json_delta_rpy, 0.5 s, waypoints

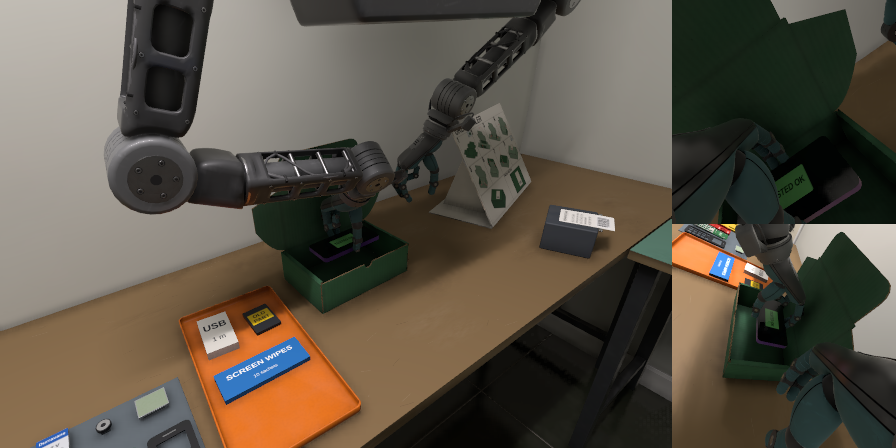R 166 -197 157, -8 -16 -98, 43 88 -18, 42, tips 14 18 124, 23 75 125, 7 75 125, -10 40 66. L 177 13 96, 0 -1 -100, -100 -7 0, 67, tips 15 -5 124, 23 -86 125, 6 -87 125, -10 -43 56. Base. Camera -444 401 513, 76 -45 -46, -53 -85 -4

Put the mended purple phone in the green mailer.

{"right": {"position": {"x": -0.7, "y": -0.6, "z": 0.2}, "thumb": {"thumb_x": 0.1, "thumb_y": -0.3, "thumb_z": 0.0}, "index": {"index_x": 0.4, "index_y": 0.3, "index_z": 0.0}, "middle": {"middle_x": 0.0, "middle_y": 0.1, "middle_z": 0.0}, "ring": {"ring_x": 0.0, "ring_y": 0.5, "ring_z": -0.3}}, "left": {"position": {"x": -0.7, "y": 0.2, "z": -67.5}, "rotation": {"roll": -0.1, "pitch": 0.0, "yaw": 0.0}, "grip": 0.54, "thumb": {"thumb_x": 0.8, "thumb_y": -13.8, "thumb_z": -0.2}, "index": {"index_x": -1.1, "index_y": 10.8, "index_z": -0.7}, "middle": {"middle_x": 0.0, "middle_y": 2.4, "middle_z": -0.4}, "ring": {"ring_x": 0.0, "ring_y": 0.0, "ring_z": -0.1}}, "base": {"forward": 0.0, "left": -0.1, "turn_left": 0.0}}
